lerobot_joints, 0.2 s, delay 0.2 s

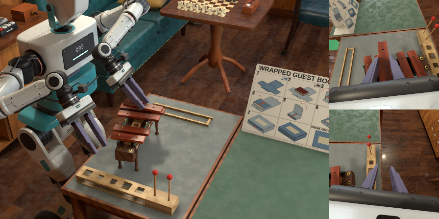R joints 81 74 -56 112 -108 86 40, 533 -392 252, 61 -6 -79, -9 -100 1, 39. L joints 123 -3 -105 97 -98 81 108, 495 -58 219, 64 9 -77, 15 -99 0, 33. Torso joints 292. Base. Camera 1315 -1277 1196, -42 71 -57, 86 50 -1
{"right_j1.pos": 81.0, "right_j2.pos": 73.8, "right_j3.pos": -56.1, "right_j4.pos": 112.2, "right_j5.pos": -108.0, "right_j6.pos": 86.0, "right_j7.pos": 39.5, "right_grip.pos": 30, "left_j1.pos": 123.0, "left_j2.pos": -2.9, "left_j3.pos": -105.5, "left_j4.pos": 96.5, "left_j5.pos": -97.5, "left_j6.pos": 81.2, "left_j7.pos": 108.0, "left_grip.pos": 26, "t1.pos": 292.1, "forward.pos": 0.0, "left.pos": 0.0, "turn_left.pos": 0.0}

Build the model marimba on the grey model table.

{"right_j1.pos": 81.0, "right_j2.pos": 73.8, "right_j3.pos": -56.0, "right_j4.pos": 112.3, "right_j5.pos": -107.9, "right_j6.pos": 86.0, "right_j7.pos": 39.5, "right_grip.pos": 30, "left_j1.pos": 119.4, "left_j2.pos": -13.5, "left_j3.pos": -107.4, "left_j4.pos": 89.5, "left_j5.pos": -97.1, "left_j6.pos": 84.5, "left_j7.pos": 117.6, "left_grip.pos": 18, "t1.pos": 292.1, "forward.pos": 0.1, "left.pos": -0.1, "turn_left.pos": 0.0}
